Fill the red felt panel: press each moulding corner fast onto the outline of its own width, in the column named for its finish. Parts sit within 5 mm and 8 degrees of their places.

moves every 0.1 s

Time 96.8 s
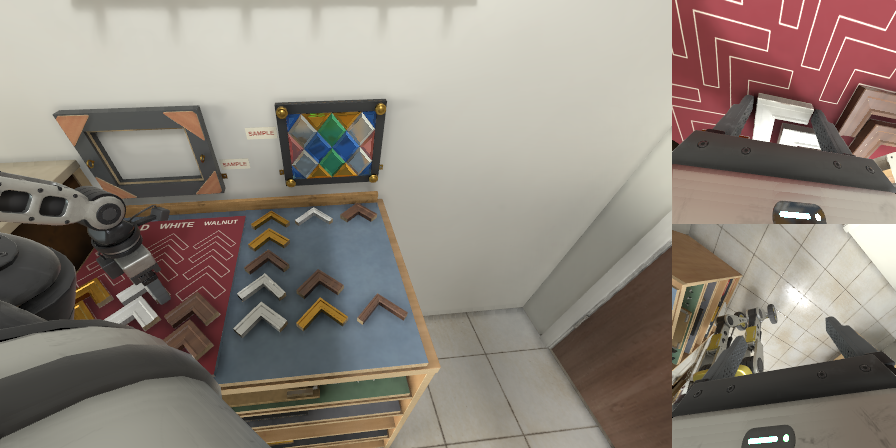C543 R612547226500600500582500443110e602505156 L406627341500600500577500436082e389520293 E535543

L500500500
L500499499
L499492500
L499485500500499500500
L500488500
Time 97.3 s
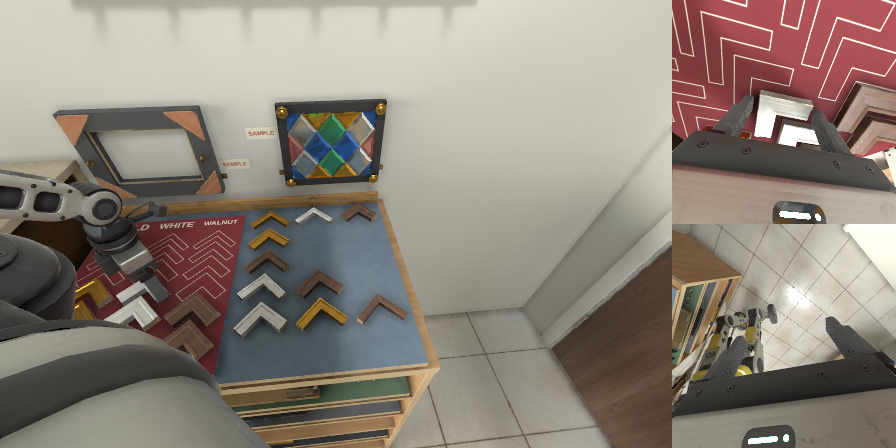C543 R612547226500600500582500443110e602505156 L406624341500600500577500436082e388519291 E535543

L500495500
L500499501
hold
hold
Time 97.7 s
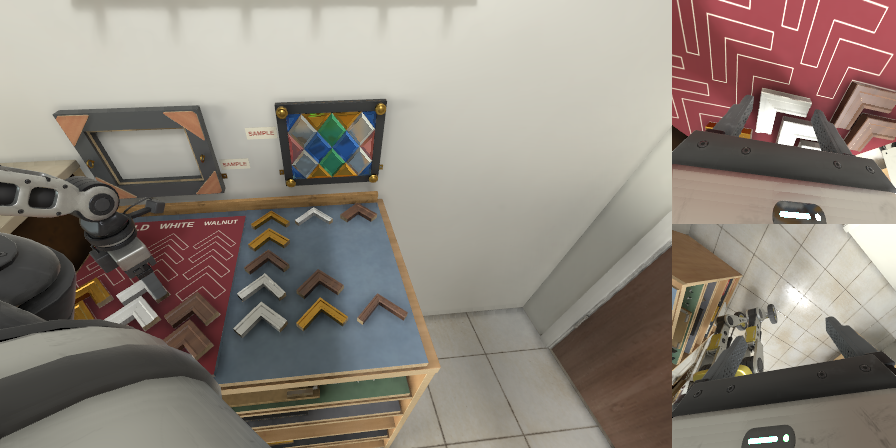C543 R612547226500600500582500443110e602505156 L406622341500600500577500437082e388519290 E535543

L500500500500500500460
L500500500500500500460
L500500500500500500476
hold
hold
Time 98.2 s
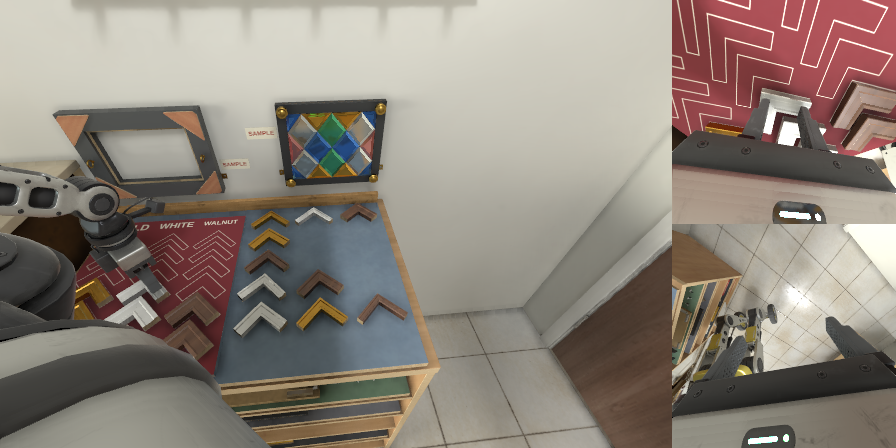C543 R612547226500600500582500443110e602505156 L406622341500600500577500437040e388519290 E535543

L500503500
L500506500
L500506500
hold
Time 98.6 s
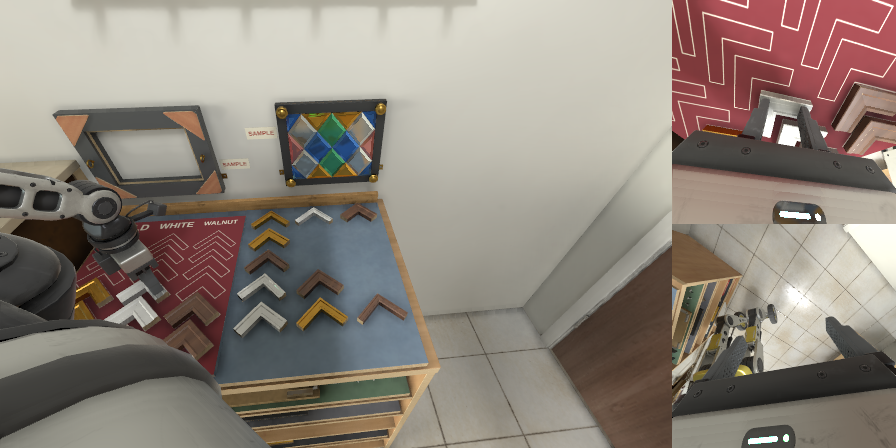C543 R612547226500600500582500443110e602505156 L406624341500600500577500437040e388519291 E535543

L500501500
L500501500
L500502500
hold
L500502499
L500503499
L500506499
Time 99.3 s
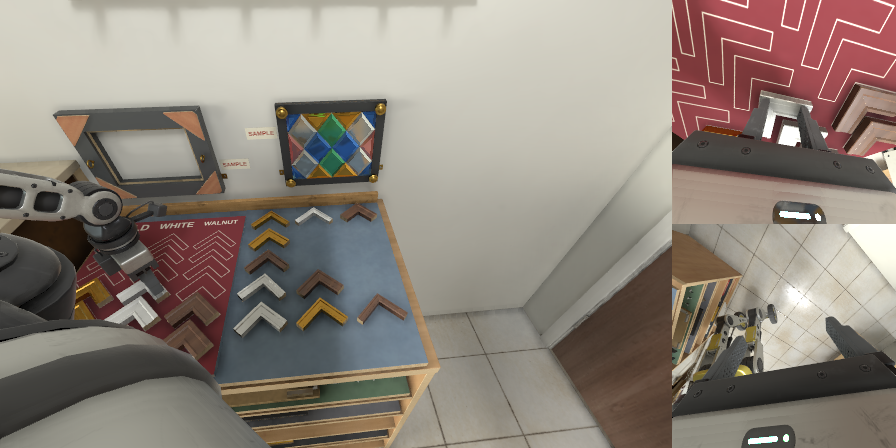C543 R612547226500600500582500443110e602505156 L406624341500600500577500437040e388519292 E535543

L500509499
hold
hold
L500499499
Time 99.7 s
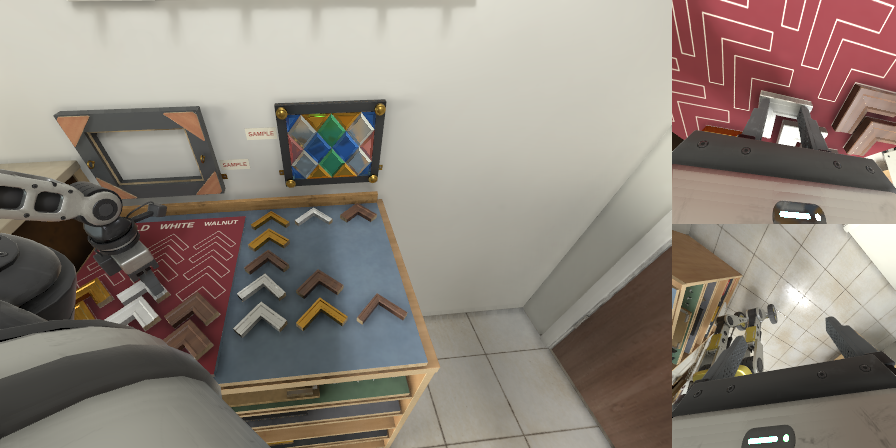C543 R612548226500600500582500443110e601505156 L405624341500600501577500437040e388519292 E535543

L501489500e497499491
L505481503
L512480506501500499500
L523485513502501498500
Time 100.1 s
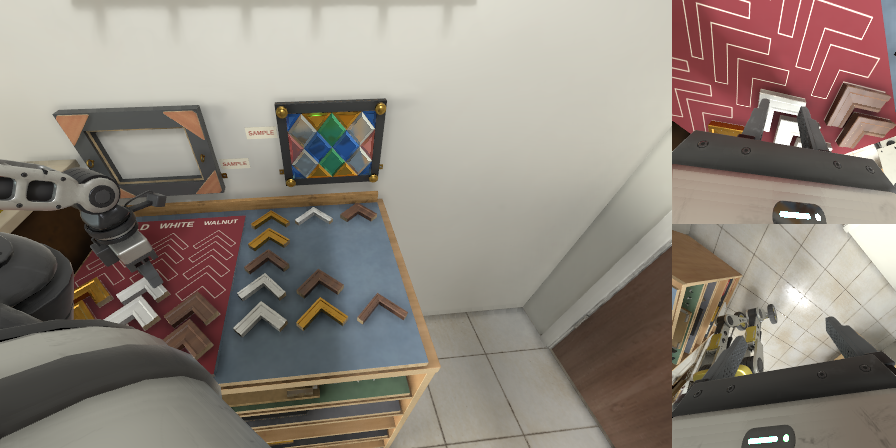C543 R612547226500600500582500443110e602505156 L408618342501600500577500437040e387518289 E535543

L533490519502501498538
L541495523503501497500
L546498526504501497500
L548500527504500496500
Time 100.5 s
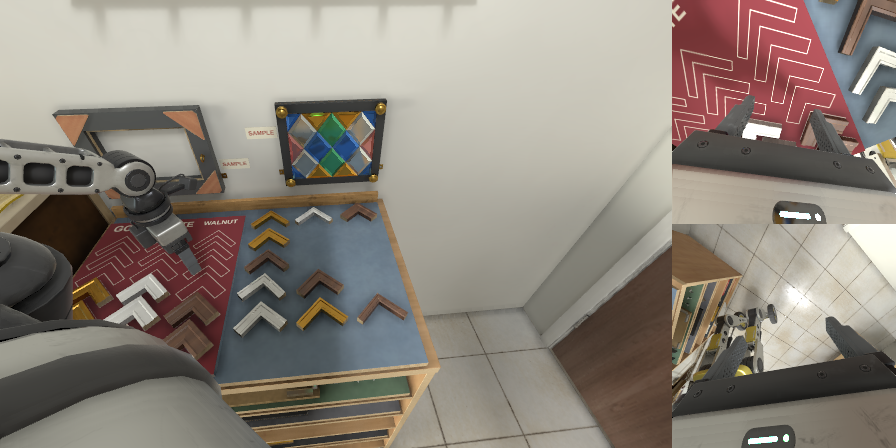C543 R612547226500600500582500443110e602505156 L425615352505600505576500435078e390522297 E535543

L548501527504500496500
L548500527505501496500
L547500527505501496500
L547500528505501496500
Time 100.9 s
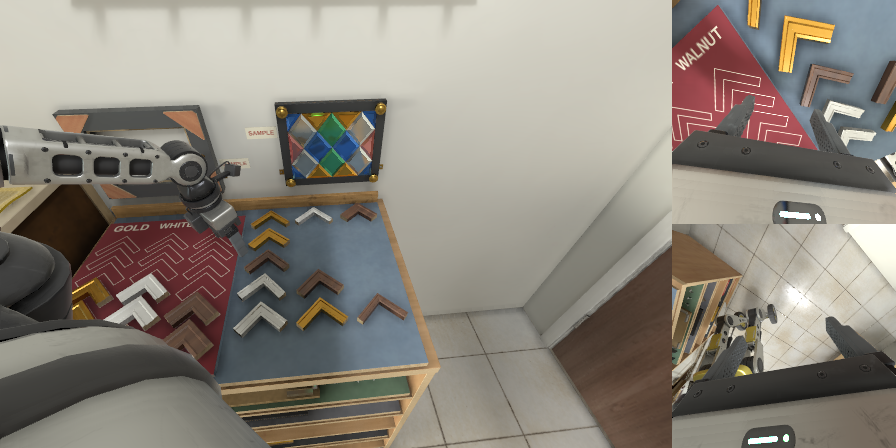C543 R612547226500600500582500443110e602505156 L446615364510599511576499435078e397529309 E535543

L548500528505501496500
L548500527505501495500
L547500527505501495500e526512525
L547500527505501496500
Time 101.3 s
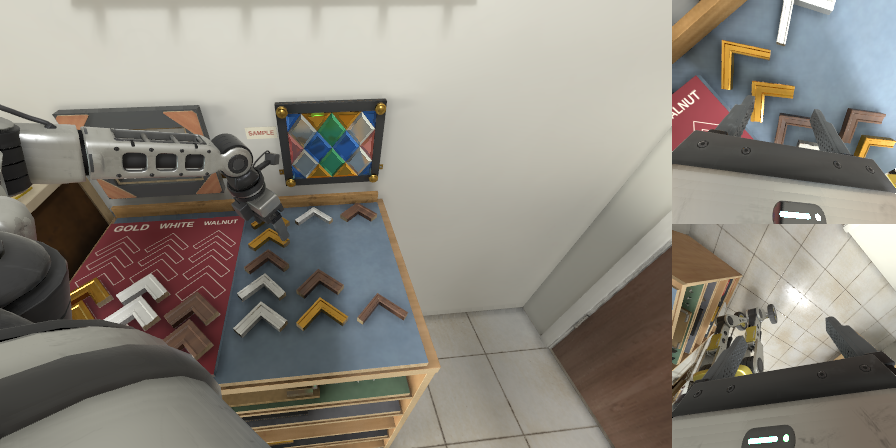C543 R612547226500600500582500443110e602505156 L467615376517597518575499434078e408536321 E535543

L548499527505501496500
L547500526505501496500
L547500527505501496500
L548500527505501496500
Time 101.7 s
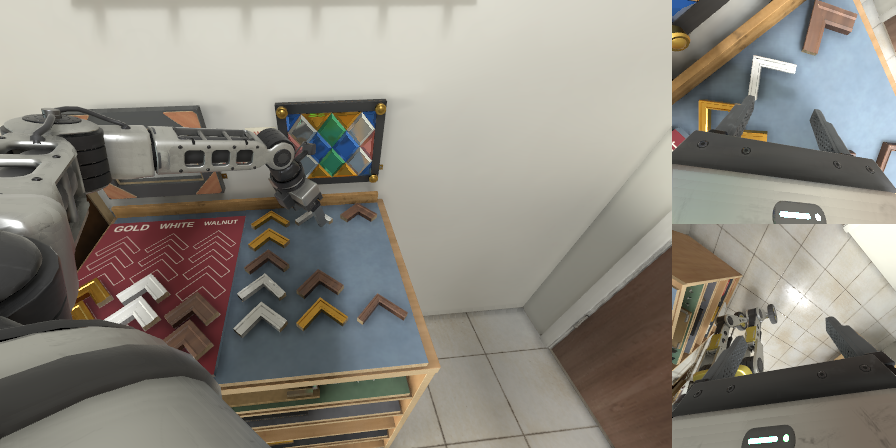C543 R612547226500600500582500443110e602505156 L488615388523594524574499432078e422542330 E535543

L548499526505501496500e539508516
L548500526505501496500e542507514
L546501525504501496500
L541505522503501497500
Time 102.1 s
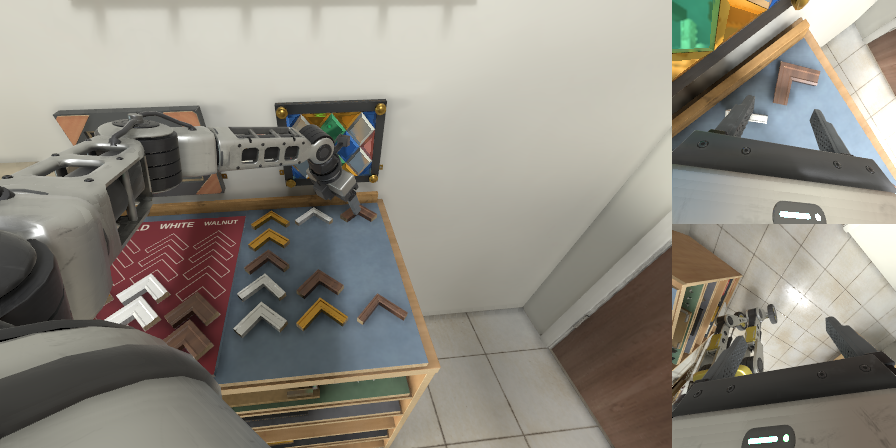C543 R612547226500600500582500443110e602505156 L509615399529591530573499431078e441546337 E535543

L533510518503500498500
L522514512
L512515507502500499500
L505511503
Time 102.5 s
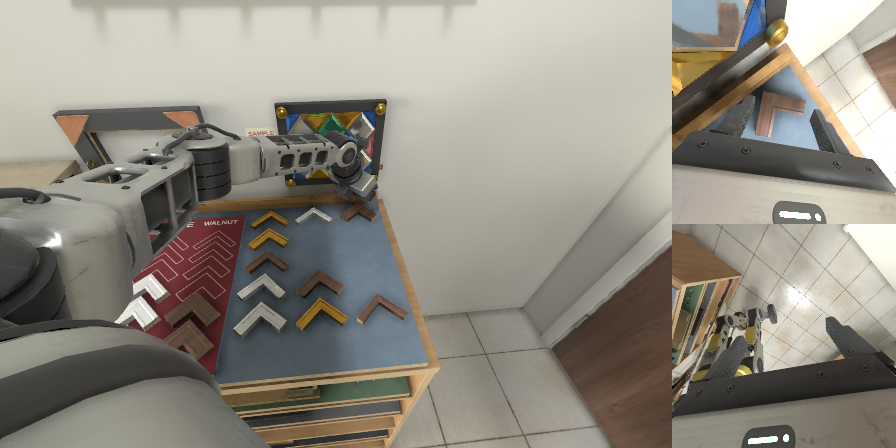C543 R612547226500600500582500443110e602505156 L520621405531589533572500431078e455551337 E535543

L501507501
L500502501
hold
hold
hold
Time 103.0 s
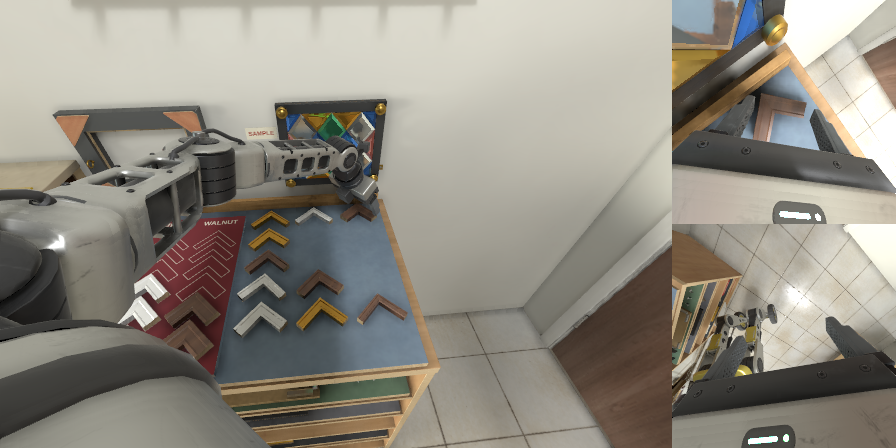C543 R612547226500600500582500443110e602505156 L521622405531589533572500431078e456552337 E535543

L500508501
L500516501500499500500
L501517500
L500511500
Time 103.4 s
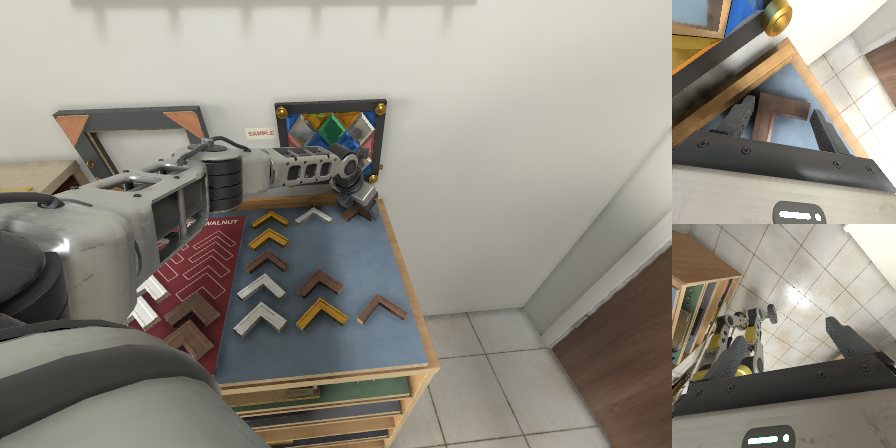C543 R612547226500600500582500443110e602505156 L521627405531589533573500432078e458555336 E535543

L500505500
hold
L500501500
L500501500500500500483
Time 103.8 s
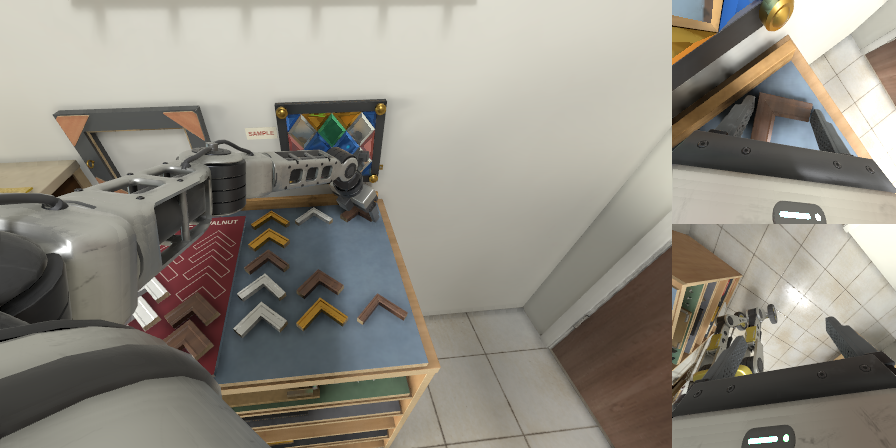C543 R612547226500600500582500443110e602505156 L521629406531589533573500432078e459555336 E535543

hold
hold
hold
L499498500
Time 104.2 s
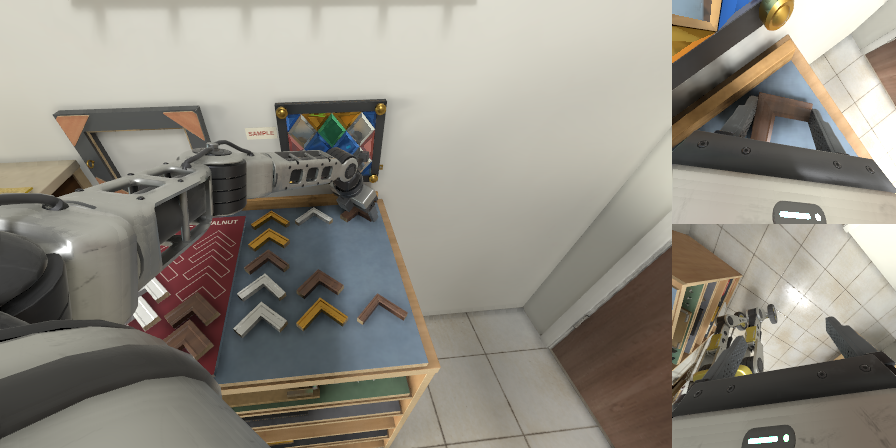C543 R612547226500600500582500443110e602505156 L521629405531589533573500432071e459555336 E535543

L498490499
L496481497
L490474492e474482505
L482471487
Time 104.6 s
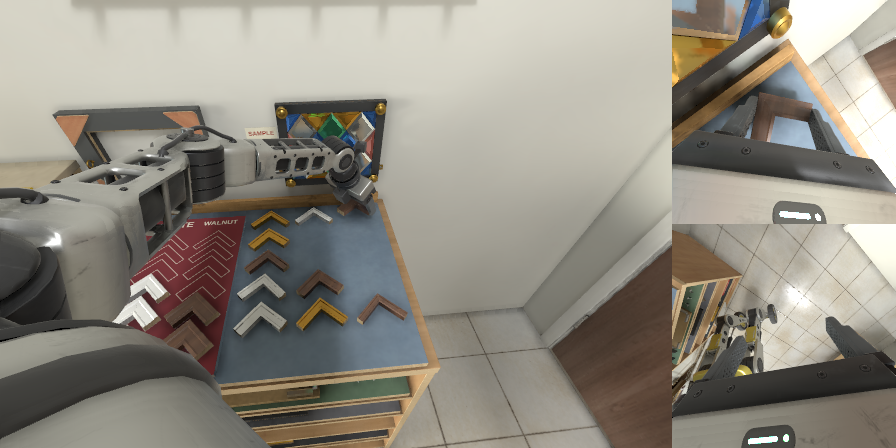C543 R612547226500600500582500443110e602505156 L517620403531589534573500432071e452551337 E535543

L471478479499499500500
L463488474
L459496471
L458499470
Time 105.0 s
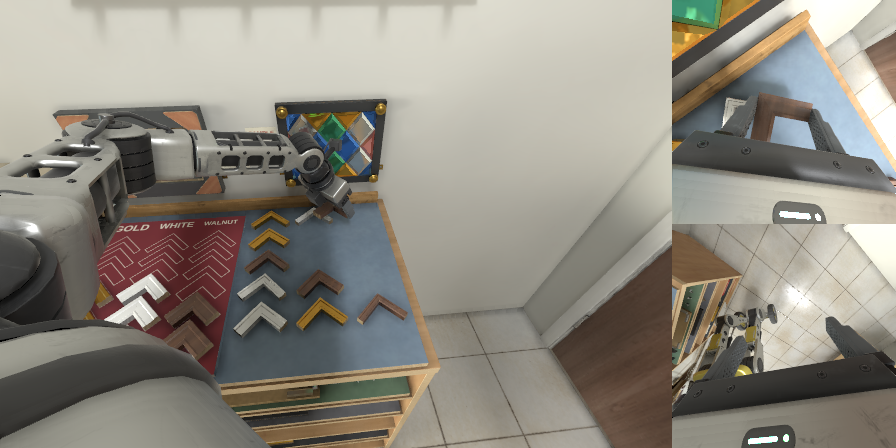C543 R612547226500600500582500443110e602505156 L501615392531589534574500432071e431545334 E535543

L458501470500499500500
L458501470
L458501470499499500500
L459500471499499500500
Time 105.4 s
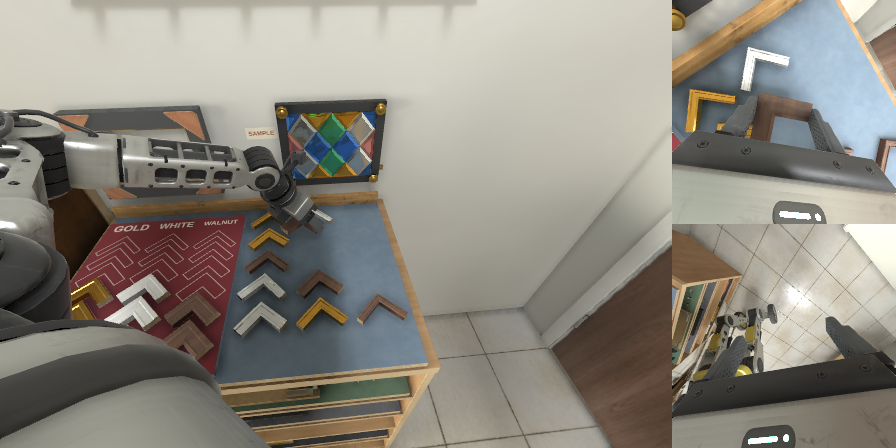C543 R612547226500600500582500443110e602505156 L485615380530589534575500434071e412540324 E535543

L459500471
L458501470500499500500
L458501470
L459500471500499500500
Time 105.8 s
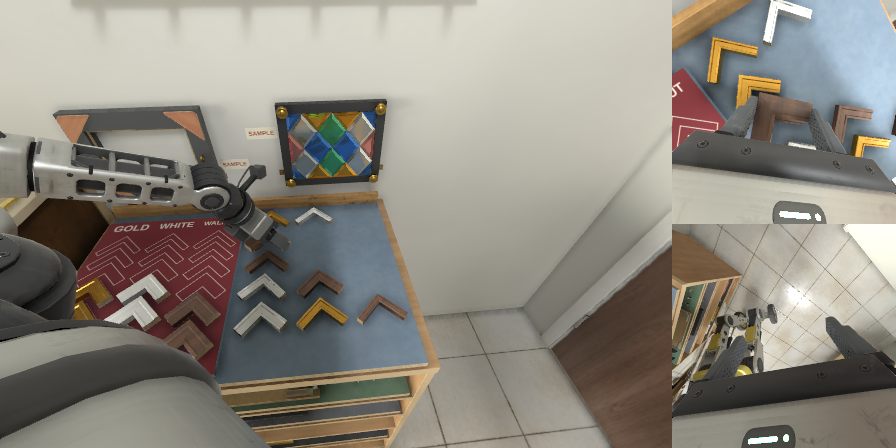C543 R612547226500600500582500443110e602505156 L464615365530589535576500435071e399531311 E535543

L459500471
L459500470499499500500e481480466
L458500470
L460501472500499500500
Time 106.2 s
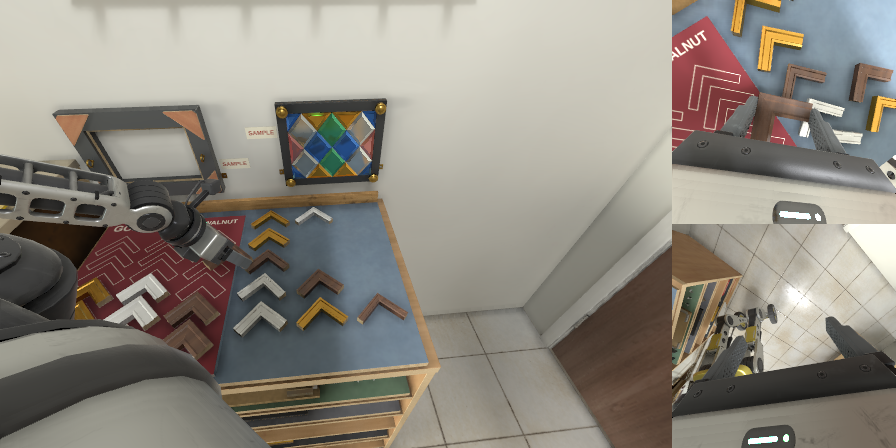C543 R612547226500600500582500443110e602505156 L446615352530589535577500436071e390521296 E535543

L464504474
L470507478
L478509485
L486510491
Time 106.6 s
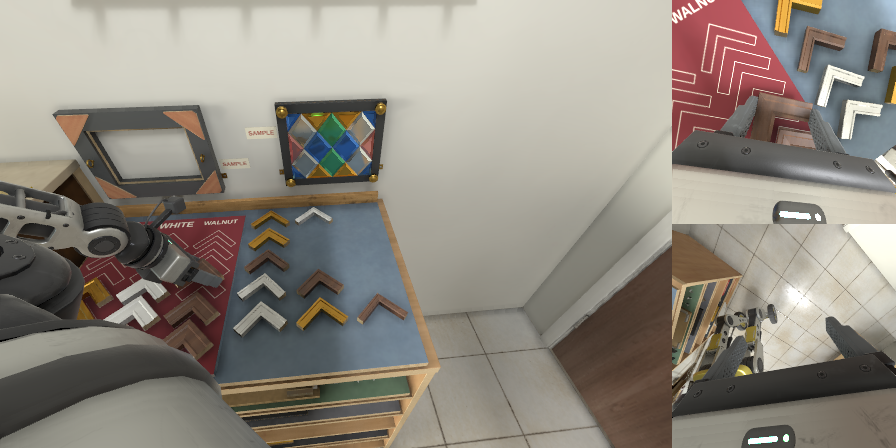C543 R612547226500600500582500443110e602505156 L435618344529589535577500436071e388514289 E535543

L493509495
L498506498
hold
hold
hold
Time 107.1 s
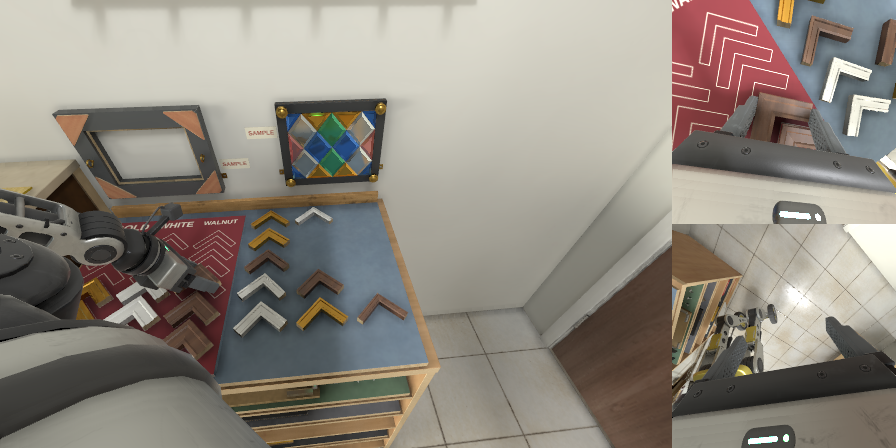C543 R612547226500600500582500443110e602505156 L433620343529589535577500436071e388515289 E535543

L500506501
L500512501500499500500
L500513501
L500510500500500500511
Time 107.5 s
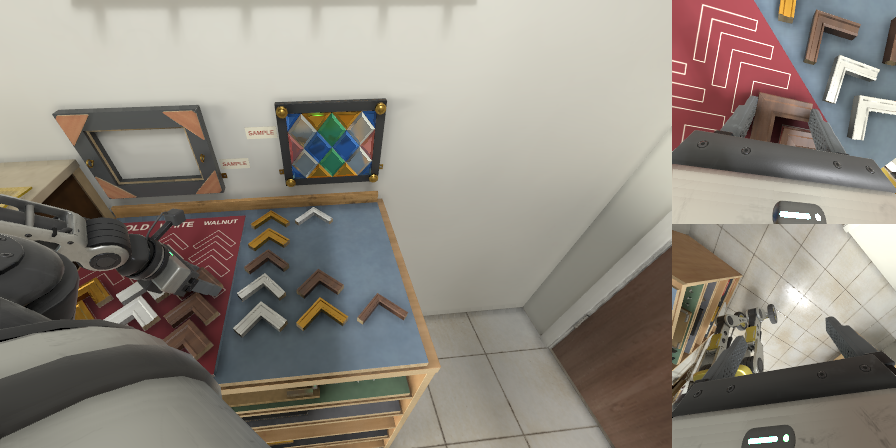C543 R612547226500600500582500443110e602505156 L433624343529589535577500437071e388518290 E535543

hold
L500501500
hold
L500499500
L501493501
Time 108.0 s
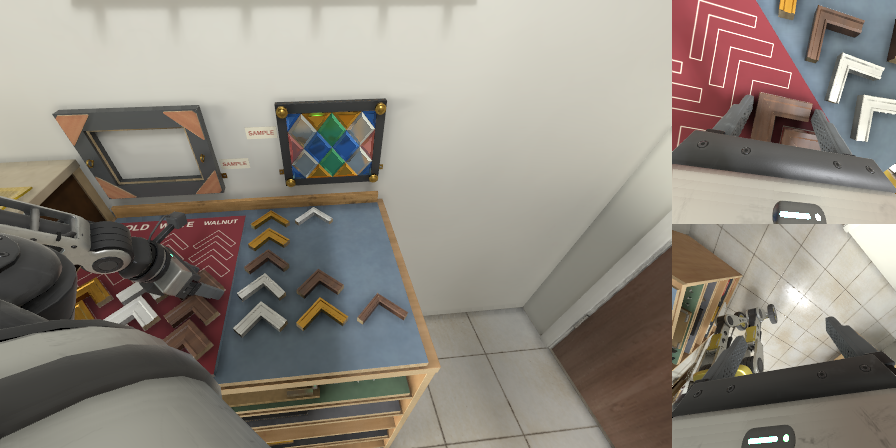C543 R612547226500600500582500443110e602505156 L433625343529589535577500437082e388519291 E535543

L501486501
L501488501
L500495500
L500499500
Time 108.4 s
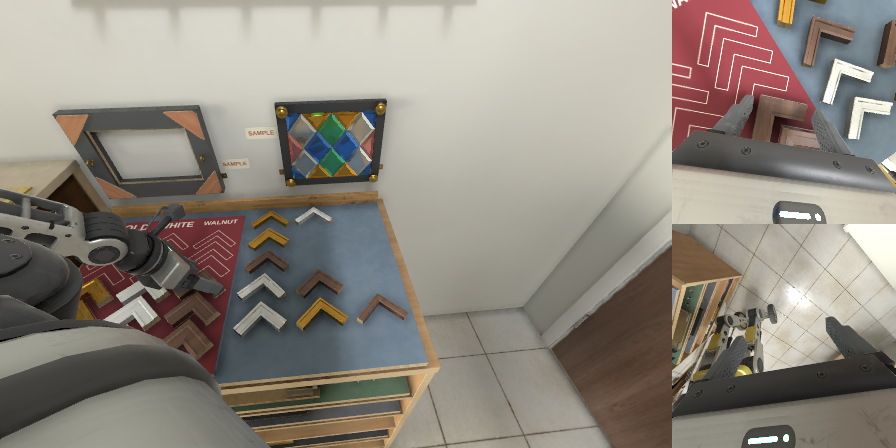C543 R612547226500600500582500443110e602505156 L434621344529589535577500437082e388516290 E535543

hold
L500500500500500500460
L500500500500500500460
L500500500500500500470
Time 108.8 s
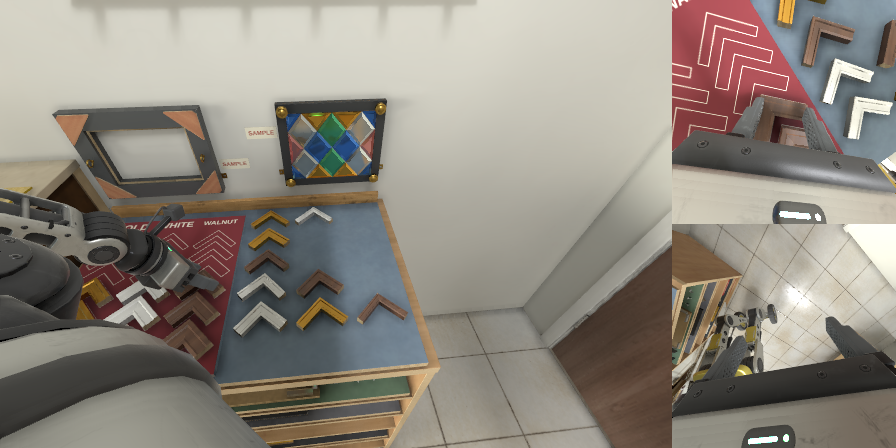C543 R612547226500600500582500443110e602505156 L434621344529589535577500436042e388516290 E535543

hold
hold
L500503500
L500506500
L500505501
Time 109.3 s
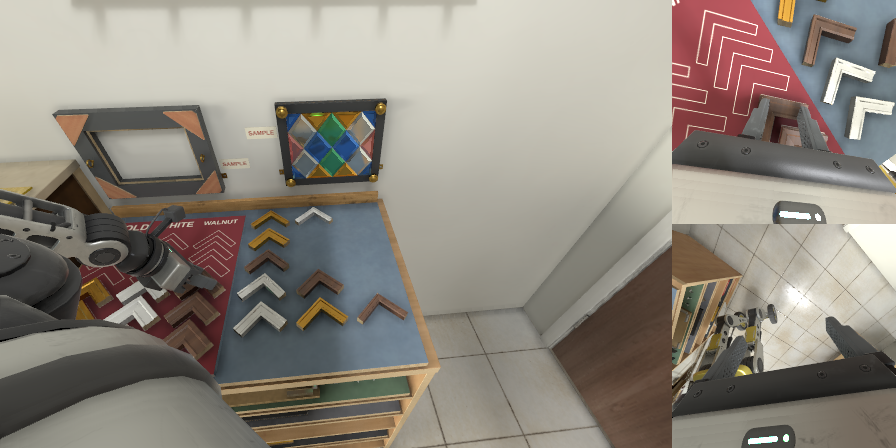C543 R612547226500600500582500443110e602505156 L434622344529589535577500437040e388517290 E535543

L500503501
L500502500
hold
L500502500
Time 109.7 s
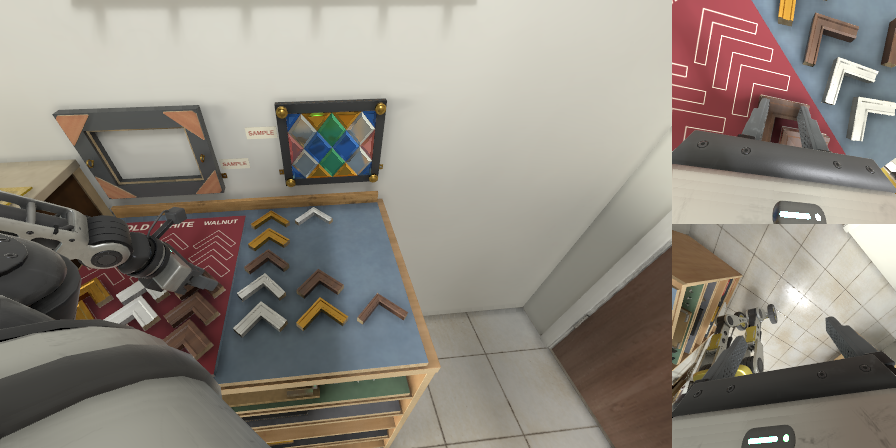C543 R612547226500600500582500443110e602505156 L434623344529589535577500437040e388518291 E535543

hold
hold
L500503500
L500506500
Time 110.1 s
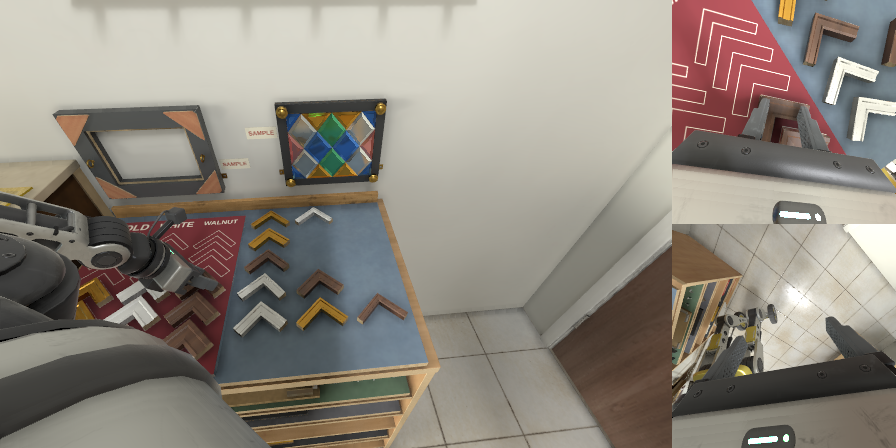C543 R612547226500600500582500443110e602505156 L434623344529589536577500436040e388518291 E535543

L500508500
hold
hold
L500499499
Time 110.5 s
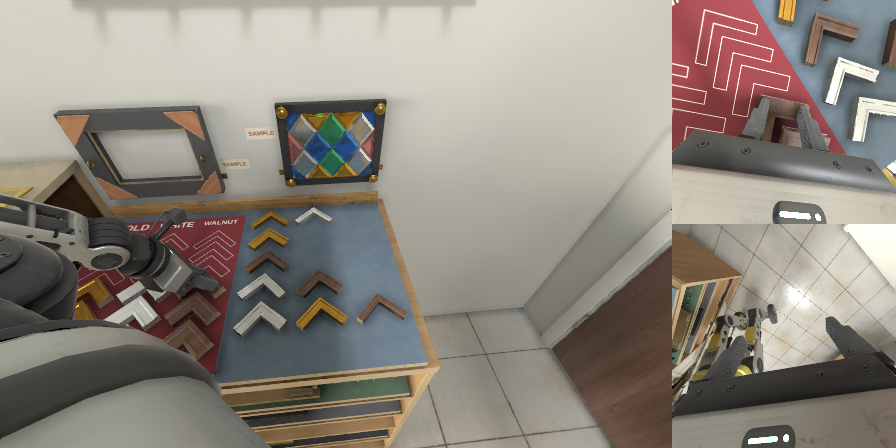C543 R612547226500600500582500443110e602505156 L434623344529589536577501437040e388518290 E535543

L500489500498500500500
L504483505498500501500e501490498
L508484509498500501500e501496501
L514488518497499502500
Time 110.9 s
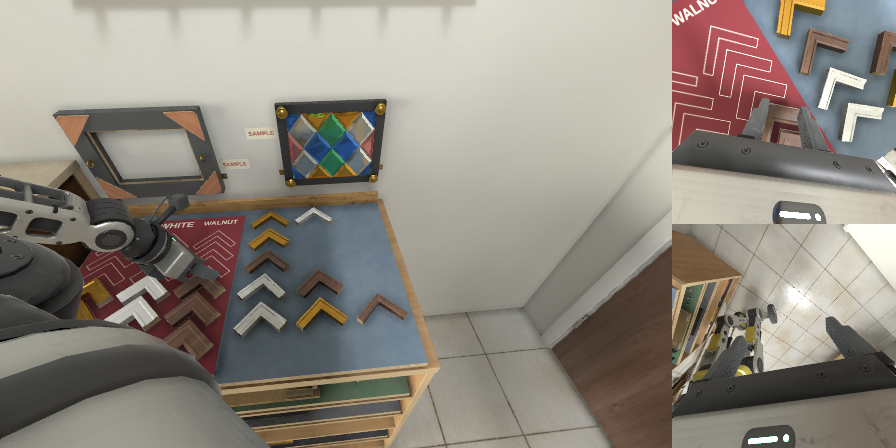C543 R612547226500600500582500443110e602505156 L436617347527590533577500437040e388515290 E535543

L519492525494499505540
L524495531491498507540
L527498533490498508526
L528500534489498508500
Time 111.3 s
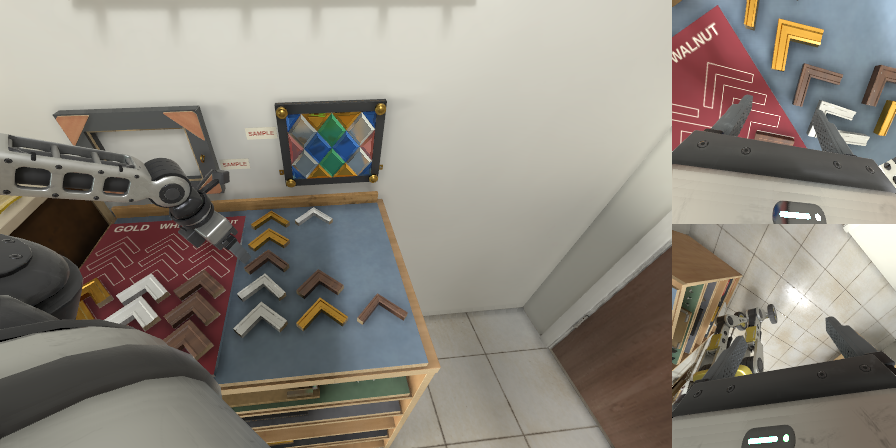C543 R612547226500600500582500443110e602505156 L447615360517596521579500439084e393524302 E535543

L527500534488498509500
L527501534489498509500
L527503533490498509500
L524508528491498507500
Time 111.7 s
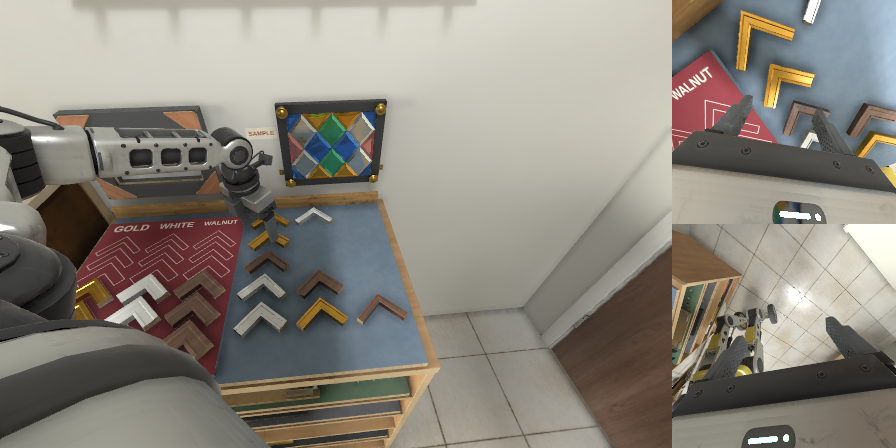C543 R612547226500600500582500443110e602505156 L459616375504600505581499441084e407538320 E535543

L519513522494499505500
L512515515497500503500
L506514509499500502500
L502510504
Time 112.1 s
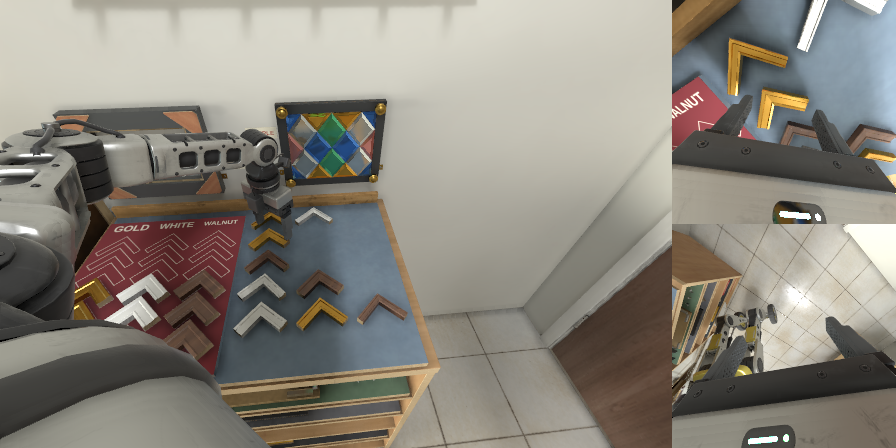C543 R612547226500600500582500443110e602505156 L464622381500600499581500442084e419545328 E535543

L500506501
hold
hold
hold
L500508500
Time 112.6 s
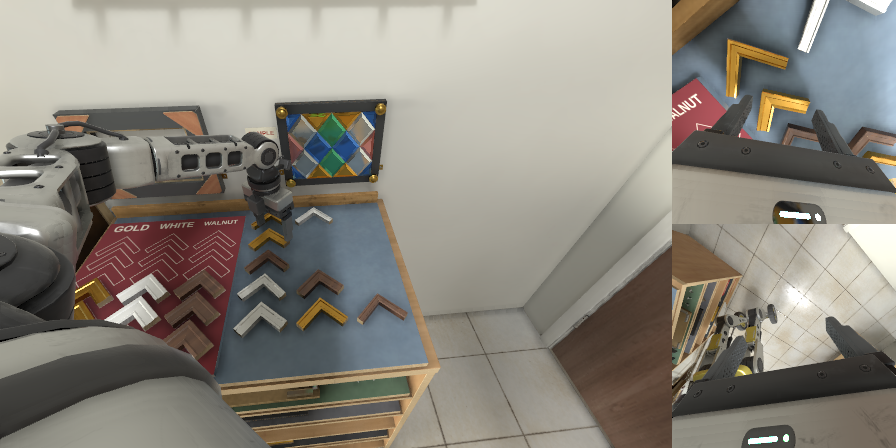C543 R612547226500600500582500443110e602505156 L463623381500600500581500442084e420546328 E535543

L500516499
L500516499e504503502
L500512500
hold
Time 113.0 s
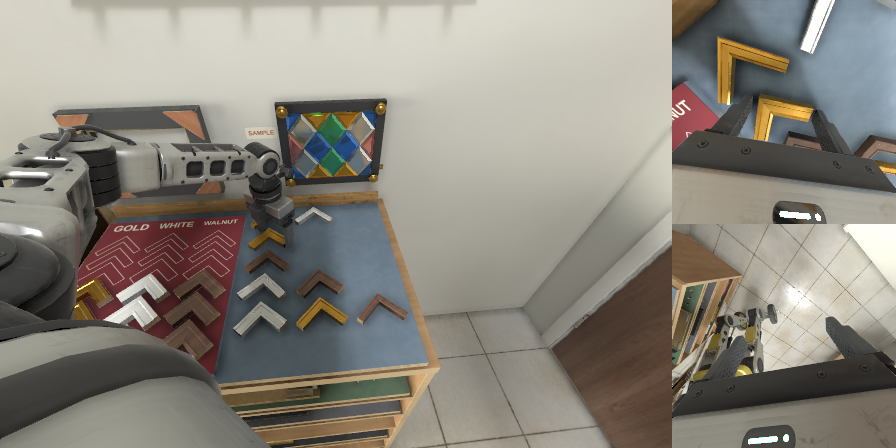C543 R612547226500600500582500443110e602505156 L463629381500600500581500442084e421547329 E535543

L500502500
hold
L500500500500501500477
hold
